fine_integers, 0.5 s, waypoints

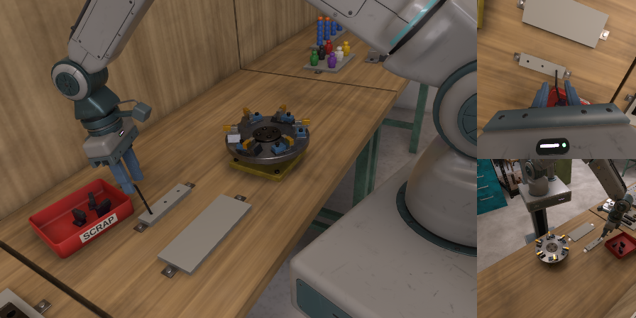R 568 233 95, -12 -9 -99, -62 79 0, 32. Base. Camera -51 444 525, 66 -51 -55, -66 -75 -10
56826,23337,9525,9797,-28300,753,3175,0,0,0

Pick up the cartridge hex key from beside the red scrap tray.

56336,23094,4697,10972,-27146,700,3175,1,0,0
